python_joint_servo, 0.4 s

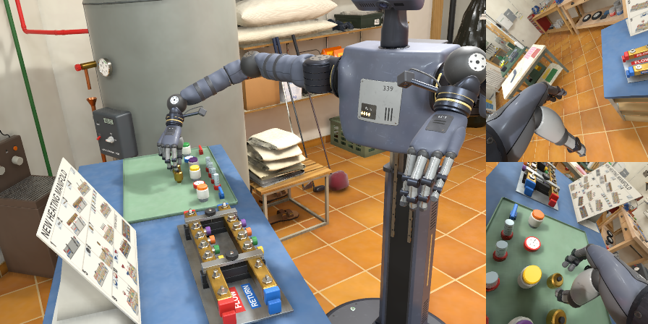R joints 84 101 -108 70 142 -57 -84, 346 -655 74, 3 2 -100, 86 52 4, 43, tips 14 18 124, 24 76 126, 6 76 126, -10 40 66, -21 40 59. L joints 82 68 -56 119 72 -90 46, 500 300 307, 0 0 -100, -100 0 0, 96, tips 15 12 123, 21 -106 124, 4 -106 125, -13 -107 122, -28 -104 102. Torso joints 739. Base. Camera 1231 609 682, -64 -67 -38, -70 71 -8
right.servo_j([1.470, 1.762, -1.884, 1.227, 2.476, -0.991, -1.468])
right.gripper.move(0.043)
right.move_thumb(0.014, 0.018, 0.124)
right.move_index(0.024, 0.076, 0.126)
right.move_middle(0.006, 0.076, 0.126)
right.move_ring(-0.010, 0.040, 0.066)
right.move_little(-0.021, 0.040, 0.059)
left.servo_j([1.423, 1.187, -0.970, 2.079, 1.260, -1.570, 0.805])
left.gripper.move(0.096)
left.move_thumb(0.015, 0.012, 0.123)
left.move_index(0.021, -0.106, 0.124)
left.move_middle(0.004, -0.106, 0.125)
left.move_ring(-0.013, -0.107, 0.122)
left.move_little(-0.028, -0.104, 0.102)
torso.move(0.739)
base.move(0.000, 0.000, 0.000)

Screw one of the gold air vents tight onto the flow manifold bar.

right.servo_j([1.458, 1.717, -1.993, 1.189, 2.594, -0.928, -1.571])
right.move_thumb(0.015, 0.018, 0.125)
right.move_ring(-0.010, 0.040, 0.065)
left.servo_j([1.423, 1.189, -0.970, 2.080, 1.260, -1.570, 0.805])
